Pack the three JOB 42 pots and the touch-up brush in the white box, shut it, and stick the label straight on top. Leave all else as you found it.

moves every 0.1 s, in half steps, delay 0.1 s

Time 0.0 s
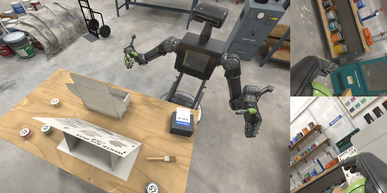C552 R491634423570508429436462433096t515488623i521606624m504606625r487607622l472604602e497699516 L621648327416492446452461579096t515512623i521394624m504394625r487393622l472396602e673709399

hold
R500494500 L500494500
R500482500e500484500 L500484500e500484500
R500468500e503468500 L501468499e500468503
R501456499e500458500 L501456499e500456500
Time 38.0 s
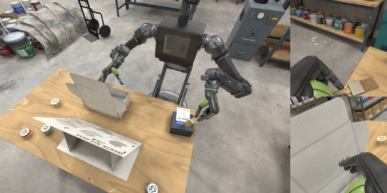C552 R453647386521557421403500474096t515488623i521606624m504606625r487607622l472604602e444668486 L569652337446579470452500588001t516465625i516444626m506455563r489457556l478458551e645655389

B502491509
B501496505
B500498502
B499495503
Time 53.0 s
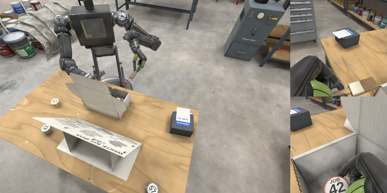C552 R457685386559578520532500405029t514516624i514574625m506545563r490543556l478542551e363661450 L489652426473579444410500544002t517466625i516445625m506455563r489457556l478458551e521655512

hold
hold
Rt500515498i503485497
Rt500499500i500499500
Rt500498500i500502500
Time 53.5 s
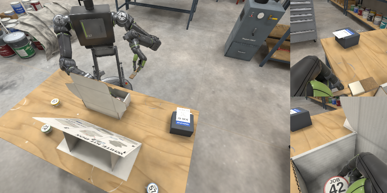C552 R456685386559578520532500405030t514515624i514574625m506545563r490543556l478542551e363661450 L489652426473579444410500544002t517466625i516445625m506455563r489457556l478458551e521655512

Rt500497500i499504500
Rt501494500i500508500m500499503r500499502l500499501
Rt501495500i501508500m500499506r500498505l501498505
Rt501498500i501504500m500500506r500499504l500499503
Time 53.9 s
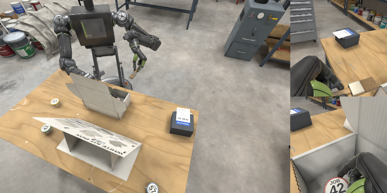C552 R456684386560578520532500405040t514509624i514582625m506544566r490542558l478541553e363661450 L489652426473579444410500544002t517466625i516445625m506455563r489457556l478458551e521655512

Rt501501500m500500506r500498506l501498505
Rm500499505l500500503
Rt500501500m500499504r500499504
Rl500500502
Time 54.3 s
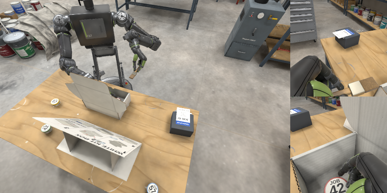C552 R456684386559578520532500405039t515510624i515583625m506544573r490540565l478540557e363661450 L489652426473579444410500544002t517466625i516445625m506455563r489457556l478458551e521655512

Rr500500502
R497482503
R497456503
R497432500l501499501e497470480
R497418500
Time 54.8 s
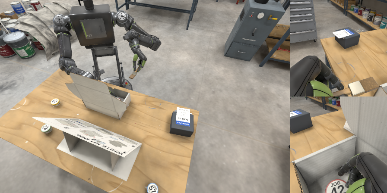C552 R456680386560578520532500405039t515510624i515583625m506544574r490540566l478540559e363660450 L489652426473579444410500544002t517466625i516445625m506455563r489457556l478458551e521655512

R497418503
R497426503
R499448501
R500474503
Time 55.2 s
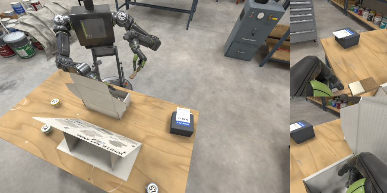C552 R456664386560578520532500405039t515510624i515583625m506544574r490540566l479539560e363653445 L489652426473579444410500544002t517466625i516445625m506455563r489457556l478458551e521655512

R499492501
hold
hold
R464496515500512503500t500496500i500504500
R427494531502524507500
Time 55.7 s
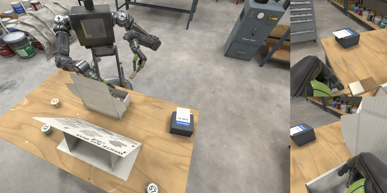C552 R456661386560578520532500405039t515510624i515583625m506544574r490540566l479539560e363651445 L489652426473579444410500544002t517466625i516445625m506455563r489457556l478458551e521655512

R409492538502532507500t500497500
R405492540502534510500
R402492540503536511500
R404492541503536511500
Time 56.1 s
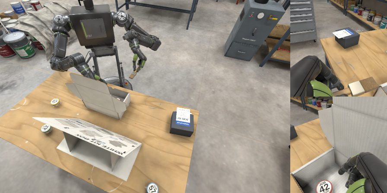C552 R439660393558581507510502401044t515506624i515587625m506544574r490540566l479539560e349658447 L488652426473579444410500544002t517466625i516445625m506455563r489457556l478458551e521655512

R404494541502536510500e444508510
R402494540502536510500
R402494540503534511500
R404492539503534511500
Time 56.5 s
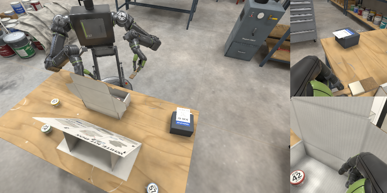C552 R415658402552585491479503402044t515506624i515587625m506544574r490540566l479539560e334662451 L489652426473579444410500544002t517466625i516445625m506455563r489457556l478458551e521655512

R401494533503536511500
R399496523503536511500
R398500501503534511500
R401502474502530510500e448484509
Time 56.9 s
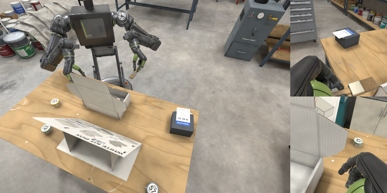C552 R396657408543588481456502410044t515506624i515587625m506544574r490540566l479539560e327662453 L489652426473579444410500544002t517466625i516445625m506455563r489457556l478458551e521655512

R415506448503522508500
R431508424502514504500
R446512408500508503500
R456514404
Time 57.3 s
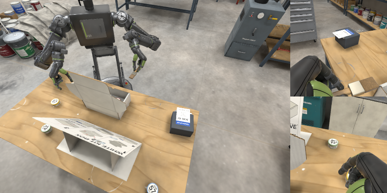C552 R377659397534591476441501419044t515506624i515587625m506544574r490540566l479539560e318659455 L489652426473579444410500544002t517466625i516445625m506455563r489457556l478458551e521655512

R461512401499502501500
R463512399
R464512401e512476481
R464512401497502500500
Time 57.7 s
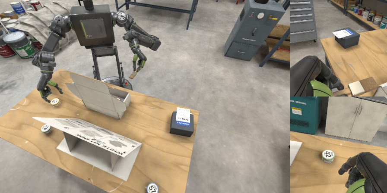C552 R368663375533591476440501420044t515506624i515587625m506544574r490540566l479539560e317656453 L489652426473579444410500544002t517466625i516445625m506455563r489457556l478458551e521655512

R464512398
R464512401
R469510410
R475508424497502500500
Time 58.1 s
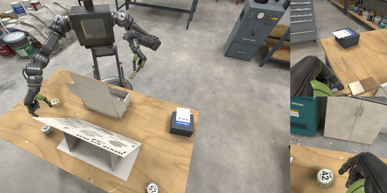C552 R359666352532591476439501421044t515506624i515587625m506544574r490540566l479539560e323649447 L489652426473579444410500544002t517466625i516445625m506455563r489457556l478458551e521655512

R486504457
R497500486
hold
hold
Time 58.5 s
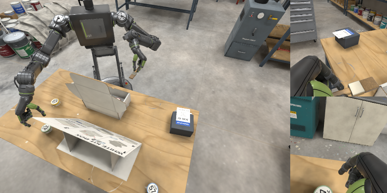C552 R355667342532591475439500421044t515506624i515587625m506544574r490540566l479539560e329645444 L489652426473579444410500544002t517466625i516445625m506455563r489457556l478458551e521655512

hold
hold
hold
R502498504
hold
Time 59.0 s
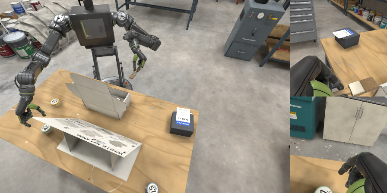C552 R356667342532591475439500421044t515506624i515587625m506544574r490540566l479539560e329645444 L489652426473579445410500544002t517466625i516445625m506455563r489457556l478458551e521655512

R500498503
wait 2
R506522497
R510546493
R511556491 Lt502486495i502512495
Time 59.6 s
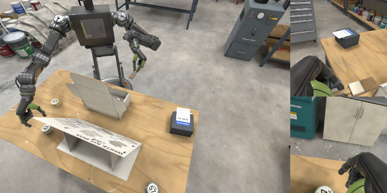C552 R356669341532591475439500421044t515506624i515587625m506544574r490540566l479539560e330646444 L489652426473579444410500544002t517466625i516445625m506455563r489457556l478458551e521655512

R511554491
R510554493
R511550494
R506528497
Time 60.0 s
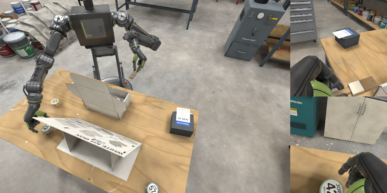C552 R359684339532591475439500421044t515506624i515587625m506544574r490540566l479539560e335650444 L489652426473579445410500544001t517466624i516444625m506455563r489457556l478458551e521655512

R501508501
hold
hold
R499496501
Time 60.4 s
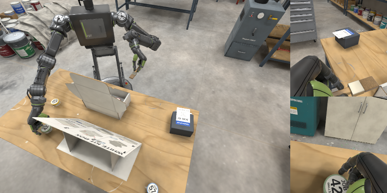C552 R360686338532591475439500421044t515506624i515587625m506544574r490540566l479539560e336650444 L489652426473579444410500544001t517466624i516444625m506455563r489457556l478458551e521655512

hold
Rt500512500i500487500
hold
Rt500511500i500488500
Rt500501500i500499500
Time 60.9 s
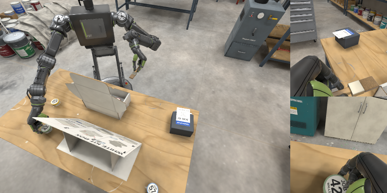C552 R360686338532591475439500421030t515515624i515577625m506544574r490540566l479539560e336650444 L489652426473579444410500544001t517466624i516444625m506455563r489457556l478458551e521655512

Rt501508499i502490498m500500499r500500499l500500499
Rt502519496i503479495m500500497r500500497l500500497
Rt502527493i503472492l501500497
Rt502527494m500500497r500500497
Rt502529493i504471492m500500497r500500497l501501497
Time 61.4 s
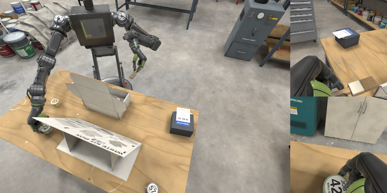C552 R360686338532591475439500421028t515516624i514575625m506544571r490540563l479539557e336650444 L489652426473579445410500544001t517466624i516444625m506455563r489457556l478458551e521655512

Rm500500497r500500497
Rm500500497r500500497l500500498
Rm500500497r500500497l500500498
hold
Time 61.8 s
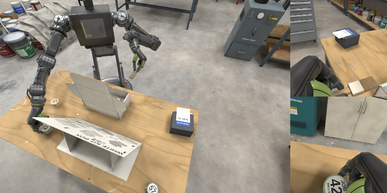C552 R360686338532591475439500421028t515516624i515574625m506544567r490540560l479539554e336650444 L489652426473579444410500544001t517466624i516444625m506455563r489457556l478458551e521655512

Rm500500497r500501498l500501498
hold
hold
R500480503m500501499r499501499l500501499
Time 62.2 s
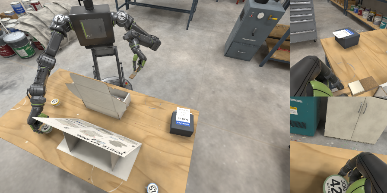C552 R360686338532591475439500421028t515516624i515574625m506544564r490540558l479540552e336650444 L489652426473579444410500544001t517466624i516444625m506455563r489457556l478458551e521655512

R500446506e490480493
R501426523499500499500e469486501
R503428555497500494500r500502499l500501500
R504442583496502493500
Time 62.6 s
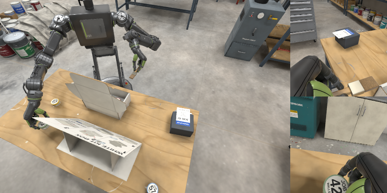C552 R360675342533591474438499421028t515516624i515574625m506545563r490541557l478541551e332648444 L489652426473579445410500544001t517466624i516444625m506455563r489457556l478458551e521655512

R505452595494502492500
R506462599494500489500
R506466602495500490500
R508466603495502490500
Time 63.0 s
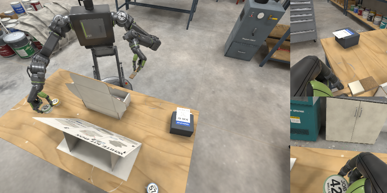C552 R362665362538587468437499422028t515516624i515574625m506545563r490543556l478542551e318655452 L489652426473579444410500544001t517466624i516444625m506455563r489457556l478458551e522655512

R509464602495502490500e455514537
R509466602494500492500e457508534 Lt500487496i502513495
R508466600494500492500
R506468596495500490500
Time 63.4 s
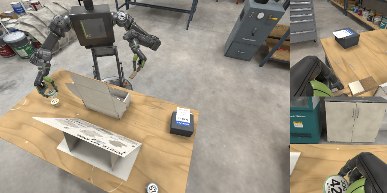C552 R364658384543582463436499423028t515516624i515574625m506545563r490543556l478542551e308659461 L489652426473579444410500544001t517466624i516444625m506455563r489457556l478458551e521655512

R507470586497500492500
R505478562497500494500
R501490528
hold
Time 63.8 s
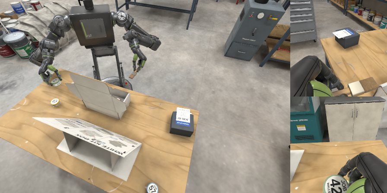C552 R366652399547579460436499423028t515516624i515574625m506545563r490543556l478542551e304660466 L489652426473579444410500544001t516466624i516444625m506455563r489457556l478458551e521655512

hold
hold
B500502498
B501509492
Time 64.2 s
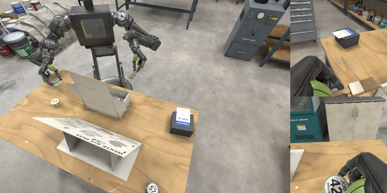C552 R366652399547579461436500423028t515516624i515574625m506545563r490543556l478542551e304660466 L488652426473579445410500544001t516466624i516444625m506455563r489457556l478458551e521655512

B503518484
B505528476
B507536468
B509544460
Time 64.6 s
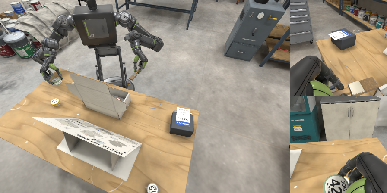C552 R367652402544579457431500428028t515516624i515574625m506545563r490543556l478542551e311660473 L492652420469579447414500550001t516466624i516444625m506455563r489457556l478458551e531655504

B510550455
B511556450
B512560446
B513562443
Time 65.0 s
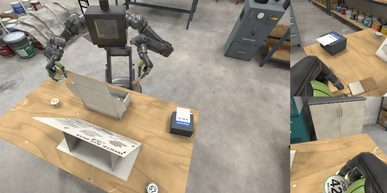C552 R371652408539579452422500438028t515516624i515574625m506545563r490543556l478542551e322660483 L497652409462579451421500561001t516466624i516444625m506455563r489457556l478458551e544655490

B514563443
B514563443
B513562444
B512559447
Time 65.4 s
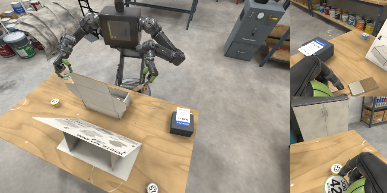C552 R378652414529579446412500452028t515516624i515574625m506545563r490543556l478542551e342660497 L502652393454579458433500574001t516466624i516444625m506455563r489457556l478458551e562655464

B511554451
B509548457
B508542463
B506534469
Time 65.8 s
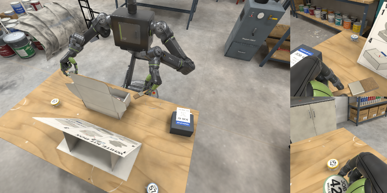C552 R385652418520579442406500467028t515516624i515574625m506545563r490543556l478542551e365660507 L504652378448579466445500584001t516466624i516444625m506455563r489457556l478458551e576655435

B504525477
B503516486
B502507494
hold
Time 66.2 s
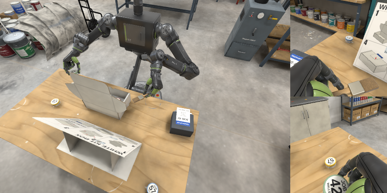C552 R387652419517579441404500471028t515516624i515574625m506545563r490543556l478542551e371660510 L504652374447579469449500586001t516466624i516444625m506455563r489457556l478458551e578655428

Lt502487496
hold
R504496501
hold
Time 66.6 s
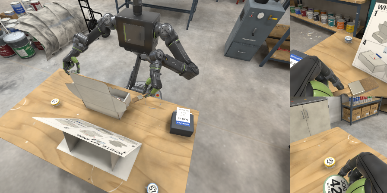C552 R386652420518579441404500471028t515516624i515574625m506545563r490543556l478542551e371660509 L503652374447579469449500586001t517466624i516444625m506455563r489457556l478458551e578655427

hold
hold
L469502507500514500500
L441506510500528497500
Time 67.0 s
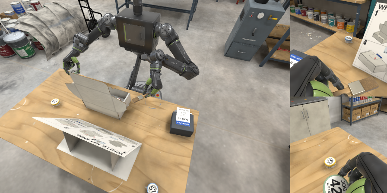C552 R386652420518579441404500471028t515516624i515574625m506545563r490543556l478542551e372660509 L503652374446579469450500587001t517466624i516444625m506455563r489457556l478458551e579655427

L428508512500534497500
L427510514499536499500t501485495i502514494
L427510514499536499500
L427508514500534500500t502482494i503517493
